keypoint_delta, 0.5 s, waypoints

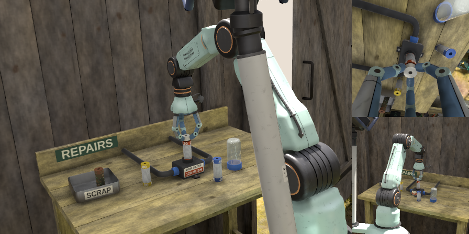R 3 459 1318, 0 100 -1, 27 -1 -96, 23, tips 0 -20 145, 17 10 144, -16 10 145. Base. Camera 1426, -2 28 96, 100 7 0

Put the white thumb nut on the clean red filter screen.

R501501501522500484480500514t500511495i485491492m515492492
